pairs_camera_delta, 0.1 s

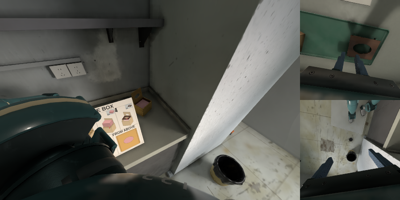R 383 179 145, 0 78 63, -75 -41 51, 110. L -529 141 670, -6 70 71, -91 25 -32, 30. Base. Head 41 39. Camera 1449, 0 -78 -63

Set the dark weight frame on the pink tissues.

R: position x=+2 y=+0 z=+1 rotation rx=+0.0 ry=+0.0 rz=+0.1 | L: position x=+2 y=-1 z=-1 rotation rx=+0.0 ry=-0.1 rz=+0.2 | base forward=-26 left=+9 turn_left=+1.8 | head pan=-0.1 tilt=+0.0
